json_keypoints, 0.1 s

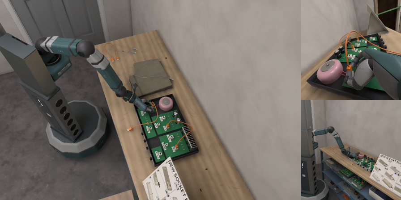R 207 -705 37, 66 -54 -52, -64 -77 -1, 5, tips 17 31 108, 19 57 109, 6 45 63. Base. Camera -528 -1149 1410, 47 30 -83, 54 -84 0
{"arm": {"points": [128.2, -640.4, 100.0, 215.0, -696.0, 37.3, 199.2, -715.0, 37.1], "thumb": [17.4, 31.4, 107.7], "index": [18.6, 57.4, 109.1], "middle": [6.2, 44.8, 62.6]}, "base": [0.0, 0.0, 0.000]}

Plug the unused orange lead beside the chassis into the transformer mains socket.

{"arm": {"points": [129.2, -640.0, 91.8, 214.2, -697.3, 28.7, 201.4, -712.6, 28.4], "thumb": [19.0, 55.4, 91.7], "index": [25.1, 30.4, 85.1], "middle": [6.2, 45.3, 62.1]}}
